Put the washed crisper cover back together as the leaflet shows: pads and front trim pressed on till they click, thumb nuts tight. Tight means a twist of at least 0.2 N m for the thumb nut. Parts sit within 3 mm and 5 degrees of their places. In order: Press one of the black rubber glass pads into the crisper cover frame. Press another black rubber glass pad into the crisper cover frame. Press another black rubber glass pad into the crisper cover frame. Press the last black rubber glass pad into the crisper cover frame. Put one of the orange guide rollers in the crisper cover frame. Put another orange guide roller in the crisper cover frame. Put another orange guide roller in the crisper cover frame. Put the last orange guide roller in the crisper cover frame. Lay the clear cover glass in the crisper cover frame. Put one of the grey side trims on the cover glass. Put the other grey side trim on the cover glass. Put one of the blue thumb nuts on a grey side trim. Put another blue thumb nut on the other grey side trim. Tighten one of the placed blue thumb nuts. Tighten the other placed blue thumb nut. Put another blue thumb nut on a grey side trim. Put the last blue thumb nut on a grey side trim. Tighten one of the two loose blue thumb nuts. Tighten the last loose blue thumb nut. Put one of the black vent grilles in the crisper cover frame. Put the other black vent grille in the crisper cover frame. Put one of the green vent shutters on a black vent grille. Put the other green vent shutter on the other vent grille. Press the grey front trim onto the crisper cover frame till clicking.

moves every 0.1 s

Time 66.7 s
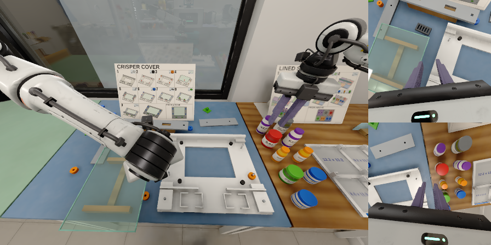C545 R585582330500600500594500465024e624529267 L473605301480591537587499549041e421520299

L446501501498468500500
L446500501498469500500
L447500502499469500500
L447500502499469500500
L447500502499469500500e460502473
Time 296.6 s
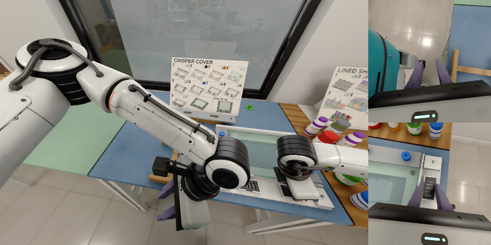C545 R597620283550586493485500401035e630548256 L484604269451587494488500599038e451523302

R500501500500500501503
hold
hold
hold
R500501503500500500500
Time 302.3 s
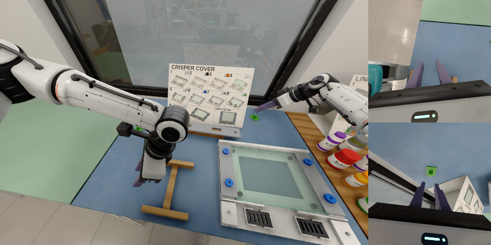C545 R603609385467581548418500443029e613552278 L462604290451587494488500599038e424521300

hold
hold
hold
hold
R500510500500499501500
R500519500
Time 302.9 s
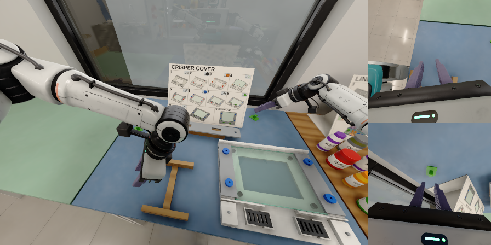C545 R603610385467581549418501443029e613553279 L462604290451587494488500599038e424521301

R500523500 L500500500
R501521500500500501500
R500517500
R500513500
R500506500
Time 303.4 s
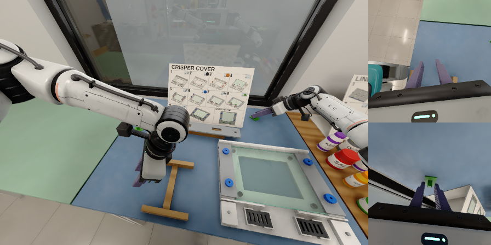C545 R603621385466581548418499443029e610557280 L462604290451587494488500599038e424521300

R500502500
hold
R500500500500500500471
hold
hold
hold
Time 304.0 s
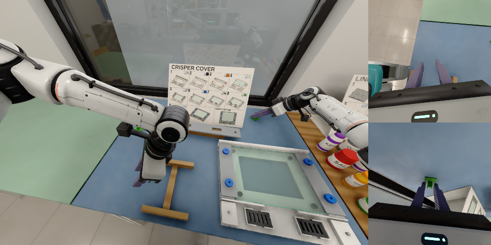C545 R603621385466581548418499443014e610557280 L462604290451587494488500599038e424521300

hold
hold
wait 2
R500488500 L495500494
R500474500 L488500487
R500460498500498500500 L482500481e487494495
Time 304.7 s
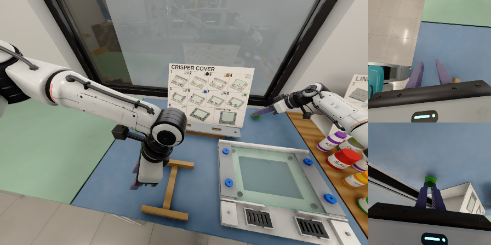C545 R603616385466580549418500443013e611555279 L459604287451587494488500599038e422521300

R498455494500494500500 L479500478e485494494
R492467481500483500500 L483500482e485500496
R486483469500472500500 L488500488e490501497
R485494463500466500500 L494500494
R484499461499464501500
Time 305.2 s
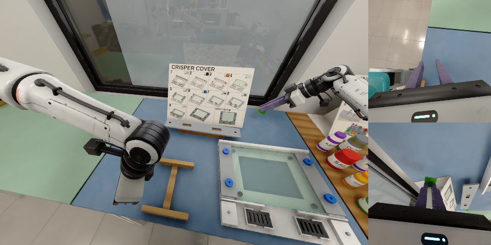C545 R599601376454581537439501421013e614549278 L452604279451587494488500599038e416520298

R482500460499464501500
R482501460500464500500 L500500500
R483501460500464500500
R483500460499464500500
R483500460499463500500
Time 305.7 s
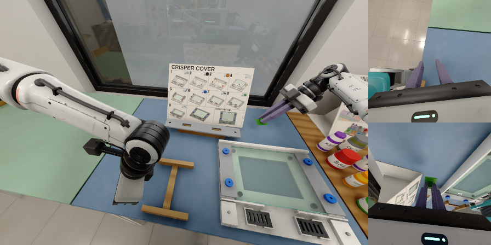C545 R590601352441581496509501400013e610548282 L451604279451587494488500599038e416520298

R483500460499463500500
R483501460499464500500
R484501460500464500500e503499498
R484500460500464501500e505494498
R484499460499465501500e505489498
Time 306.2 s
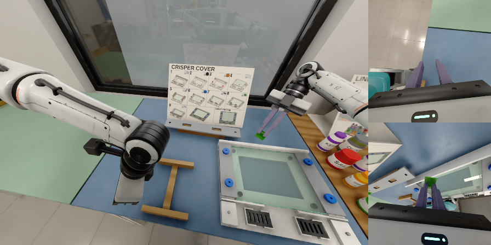C545 R581601330458581460570501429013e610547282 L452604279451587494488500599038e416520298

R483500461499465500500e504485498
R483500461500464500500e503481500
R483500460499464501500e501480501
R484500461499465501500e499479501 Le500500500
R484500461500465501500e496475503
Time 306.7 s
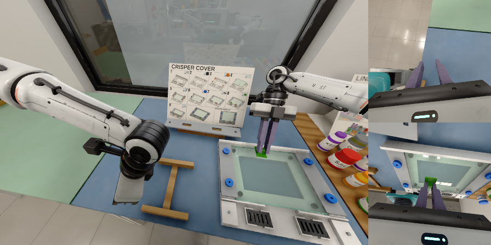C545 R572601309493581442599500488013e611536282 L452603279451587494488500599038e416520298

R483500461500465500500e493480505
R483500460499465500500e491487506
R484501461499465500500e488487508
R485501462499465501500e484485510
R487500463499465501500e482489511
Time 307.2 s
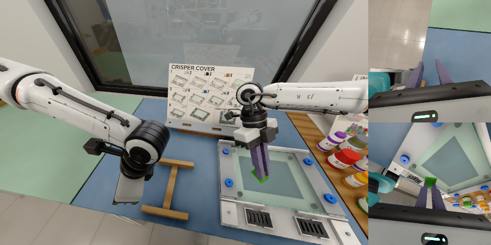C545 R563601287531581451585500553013e606527285 L452604279451587494488500599038e416520298

R490500464500465500500e483495511
R492500466500465501500e479489511
R495500467499465501500e472484512
R498503469499467500500e470490513
R499516476499473500500e471505514
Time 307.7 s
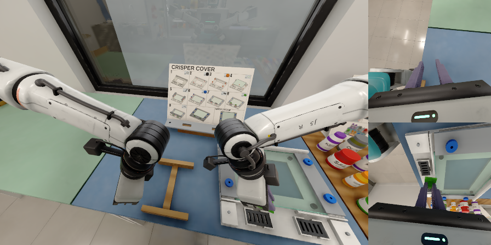C545 R560602269555581481533499594013e593522292 L452604279451587494488500599038e416520298

R499530482499480500500e475518515
R500530491499489501500
R499524497500497501500
R499513500
R500504500
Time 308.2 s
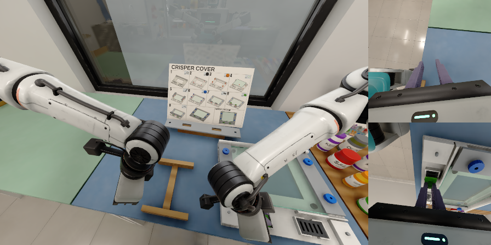C545 R560614264558581491515500599013e584530297 L452604279451587494488500599038e416520298

hold
hold
hold
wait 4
R496500501
R493500501
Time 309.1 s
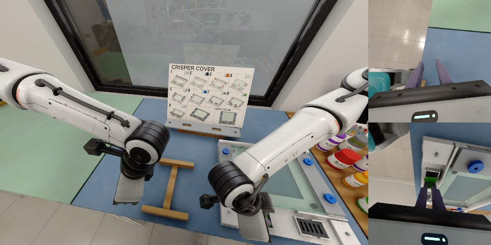C545 R559614264558581491515500599013e584530297 L452604279451587494488500599038e416520298

R494500500
R498500500
L500500499
hold
L500500500
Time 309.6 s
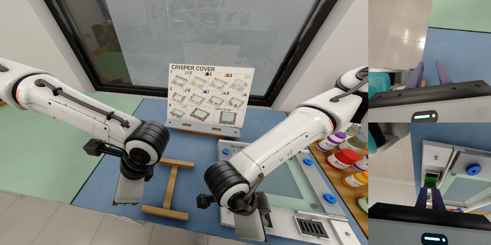C545 R558614264558581491515500599013e583530297 L451604278451587494488500599038e416520298

R498501501497501500500
R496501501493501501500
R495501501491500501500
R495502501492500501500
R497504500
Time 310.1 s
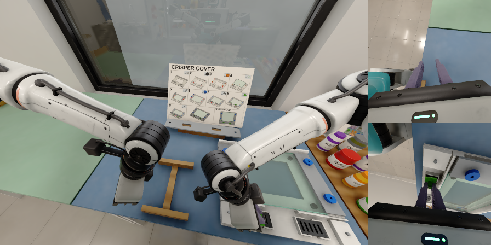C545 R556615265557580481515512598013e584532297 L452604279451587494488500599038e416520298

R499505500
R500503502
R500502503
R500503503503500500500
R500504502507500499500
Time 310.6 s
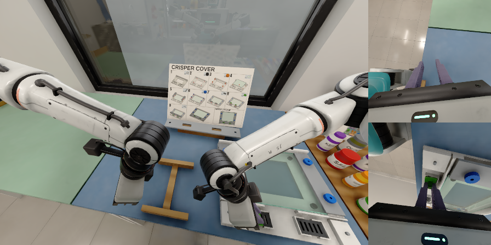C545 R556616265557580482515511598013e584533297 L452604279451587494488500599038e416520298

R500505501509500499500
R500505500509500499500
hold
R500504500
hold
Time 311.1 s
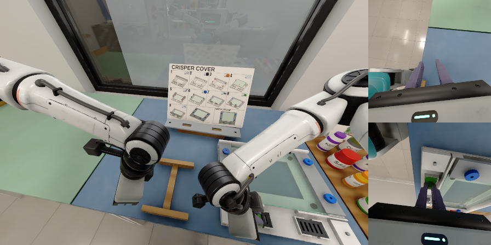C545 R556616265558581491515500599013e580533299 L452604279451587494488500599038e416520298

hold
R500498500
R500493500
R501493500
hold
hold
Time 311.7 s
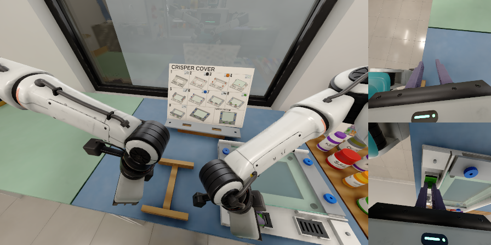C545 R556614265558581491515500599013e581531298 L452604279451587494488500599038e416520298

hold
R500500500497500500500e500498499
R499501500493500501500
R499501500492500501500
R500502500492500501500
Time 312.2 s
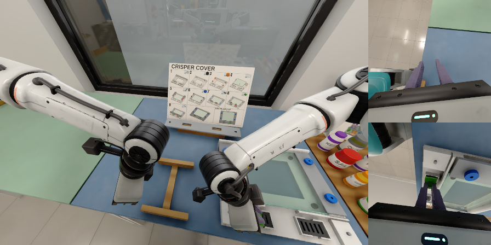C545 R556614265557580484515509598013e583531297 L452603279451587494488500599038e415519298

R500504500
R500504500
R500503501
R500502503
R500502502504500500500
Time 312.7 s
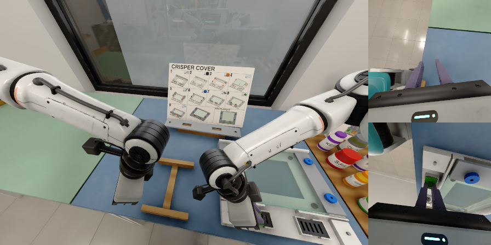C545 R556615265557580481515512598013e584532297 L452603279451587494488500599038e416519298

R500503501507500499500
R500504500508500499500
R500505499508500499500
hold
R500504500501501500500
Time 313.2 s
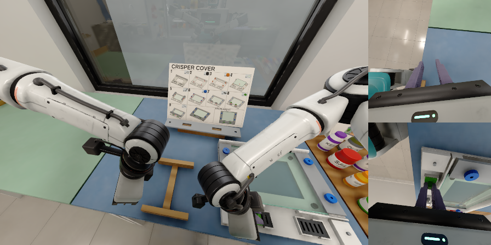C545 R556616265558581491515500599013e579532299 L452603279451587494488500599038e416519298

hold
hold
R500498500500500500500
R500493499
R500493499
R500496500
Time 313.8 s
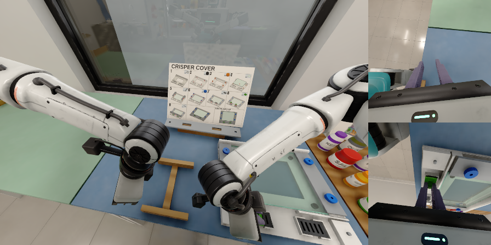C545 R556614265558581491515500599013e580530298 L452603279451587494488500599038e416519298

hold
hold
R500501500496500501500
R500502501493500501500
R500503501491500502500
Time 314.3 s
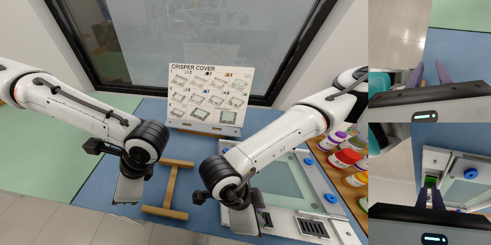C545 R556614265558581488515504599013e582531298 L452603279451587494488500599038e416519298

R500503500492500502500
R501503500496500501500
R501504500
R500503502
R500502503
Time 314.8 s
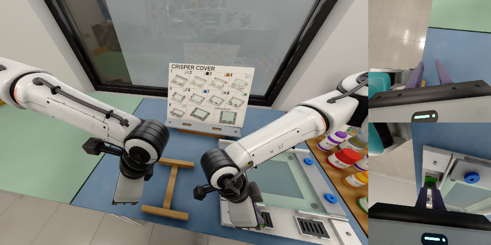C545 R556615265556580481515513598013e585532297 L452603279451587494488500599038e416519298

R500503502503500499500e494497502
R500504501507500499500
R500505500509500499500
R500505500508500499500
R500505500505500499500
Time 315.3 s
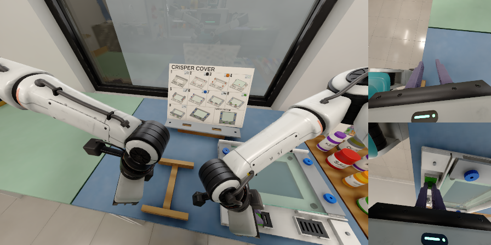C545 R556616265558581490515501599013e580532298 L452604279451587494488500599038e416520298

hold
hold
R500498500
R500493500
R500493500
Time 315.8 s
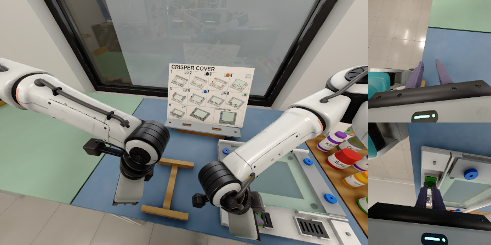C545 R556615265558581491515500599013e580531298 L452604279451587494488500599038e416520298

R500497500
hold
hold
R500501500496500501500
R500501499492500502500
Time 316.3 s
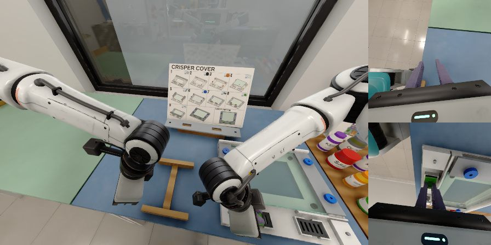C545 R556614265558581488515504599013e581531298 L452604279451587494488500599038e416520298

R500501499491501502500
R499502499492500501500
R500503499
R500504500499500500500
R500503502
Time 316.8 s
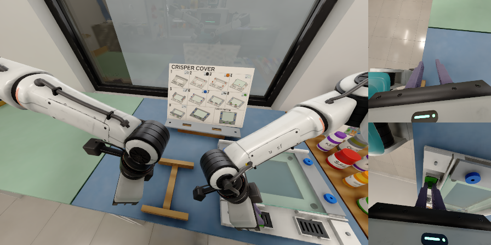C545 R556616265556580480515514598013e584533297 L452604279451587494488500599038e416520298

R500502503
R500503503504500500500
R500503501508500499500
R500504500509500499500
R500505500508500499500
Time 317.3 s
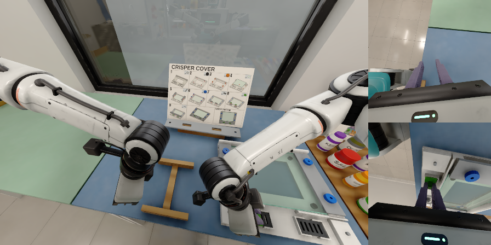C545 R556616265557581489515503599013e582532298 L452604279451587494488500599038e416520298

R500504500
R500504500501500500500
hold
hold
R500498500
R500493500
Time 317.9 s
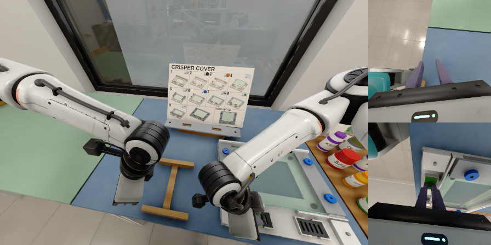C545 R556615265558581491515501599013e580532298 L452604279451587494488500599038e416520298

R501493500
hold
hold
hold
R500500500497501500500
R500501500493501501500
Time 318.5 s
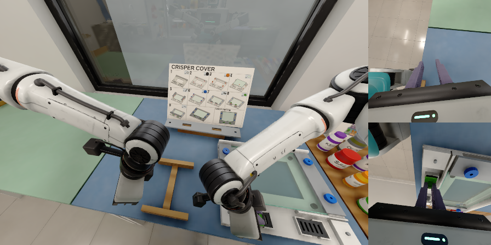C545 R556614265558581489515502599013e581531298 L452603279451587494488500599038e416520298

R500502500492500501500
R500502500493500501500e505502498
R500503500496500500500
R500504501
R501503502
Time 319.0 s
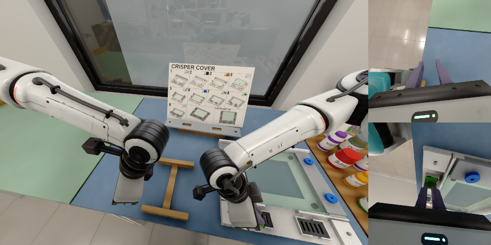C545 R556615265557580481516512598013e584532297 L452603279451587494488500599038e415519298

R501502502
R500502502503500500500
R500503501507500499500
R500504500509500499500
R500505499508500499500
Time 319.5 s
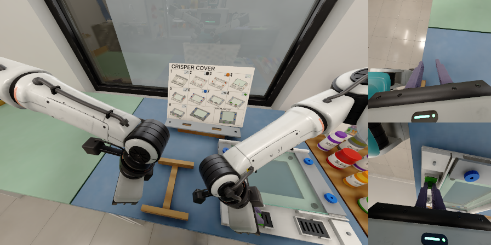C545 R556615265558581488516504599013e582532298 L452603279451587494488500599038e416519298

R500504499505500499500
R500504500501500500500
hold
hold
R500498499
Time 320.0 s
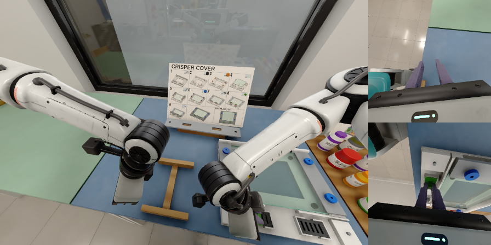C545 R556616265558581491515500599013e580532298 L452603279451587494488500599038e416519298

R500493499
R501493500
R500497500
hold
hold
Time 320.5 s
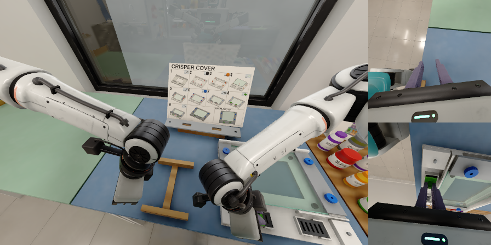C545 R556613265558581491515500599013e580530298 L452603279451587494488500599038e416519298

R499500500496500500500
R499501501493500501500
R499502501492500502500
R499502500492500502500e507501498
R500503500
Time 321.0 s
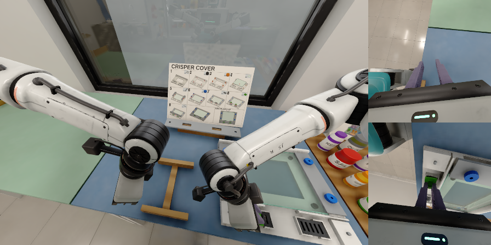C545 R555614265557580482515512598013e584532297 L451603279451587494488500599038e415520298

R500504500
R500503501
R500501503
R500502503503500499500
R500503501507500499500
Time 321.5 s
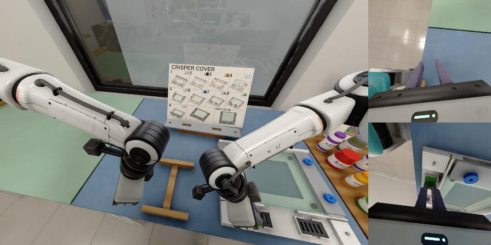C545 R555616265557580481515512598013e583532298 L452604279451587494488500599038e416520298

R500504499509500499500
R500504499508500499500
R500504499504500500500
R500503499501500500500
hold
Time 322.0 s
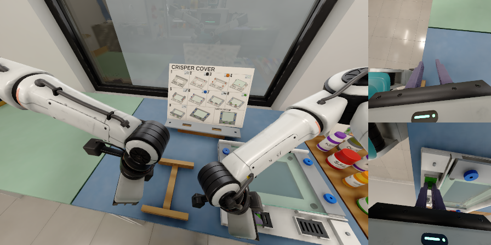C545 R555616265558581491515500599013e579532299 L452604279451587494488500599038e416520298

R500503500
R500502500
R500497499
R500492499
R500493500
hold
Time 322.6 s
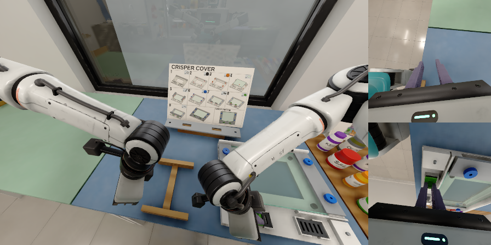C545 R555614265558581491515500599013e580531298 L452604279451587494488500599038e416520298

hold
R504501500496500500500
R508501499493500501500
R510502499492500502500
R510502499492500501500
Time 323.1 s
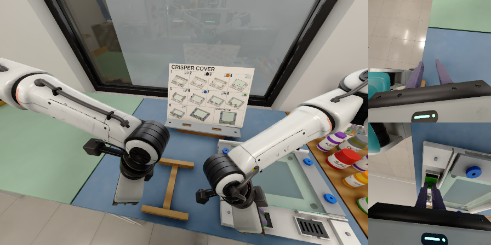C545 R558615264557581484515509598013e586531297 L451604279451587494488500599038e416520298

R506503500
R502504500
R500503502500500500500
R500502503
R500501502503500500500
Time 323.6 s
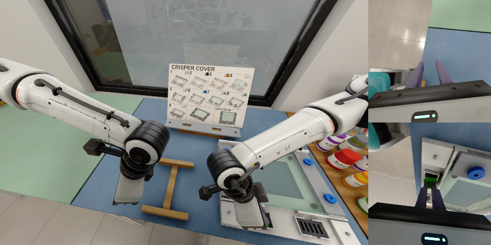C545 R560616265557580480515513598013e588532296 L452604279451587494488500599038e416520298

R500502500507500499500
R500503499509500498500
R500503499509500499500
hold
hold
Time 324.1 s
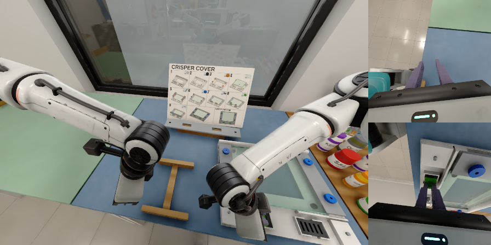C545 R560617265558581491515500599013e584533297 L452604279451587494488500599038e416520298

hold
R500500500500500499515
R500500500500500499509e495498501
R500500500500500500500
hold
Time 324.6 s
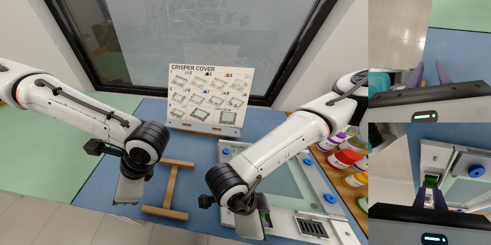C545 R560617265559581491515500599022e583532297 L452604279451587494488500599038e416520298

hold
hold
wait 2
R500493500
R500484500
R500476500
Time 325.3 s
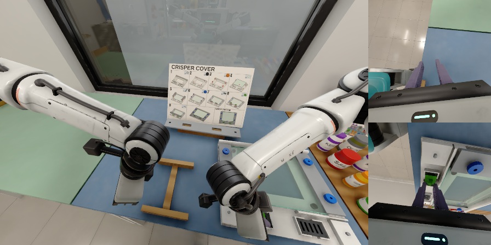C545 R560614265558581491515500599022e584530297 L452604279451587494488500599038e416520298

R500472500
R500476500
R500484500
R500493500
R500498500
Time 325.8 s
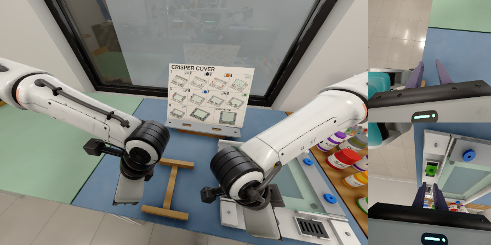C545 R560603265558581491515500599022e587523295 L452604279451587494488500599038e416520298

hold
hold
B499500499
B499500491
B499500477
B498500461
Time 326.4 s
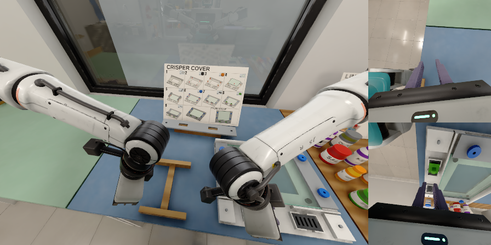C545 R560603265558581491515500599022e585523296 L452604279451587494488500599038e415520297

R501501499 B497500447
L501500500 B496500438
B495500433
B496500433
B496501437
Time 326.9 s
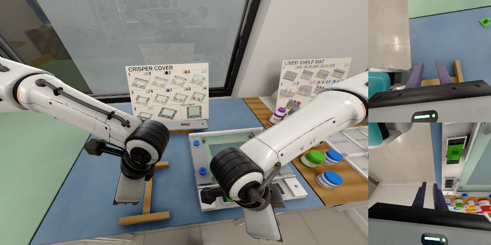C545 R560603264558581491515500599022e584523297 L452604279451587494488500599038e414520296

B497501446
B497500458
B498500473
B499500489
R499499501 L499500500
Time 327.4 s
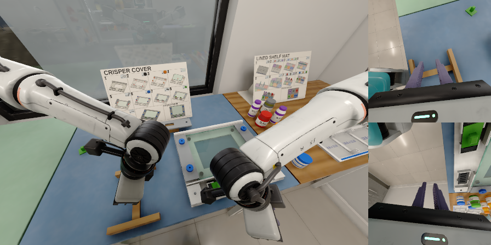C545 R560603264558581491515500599022e586523295 L452604279451587494488500599038e416520298

hold
hold
hold
R500498507500504502500 L491500506500498500491
R501495516501509504500 L481501513500496501500
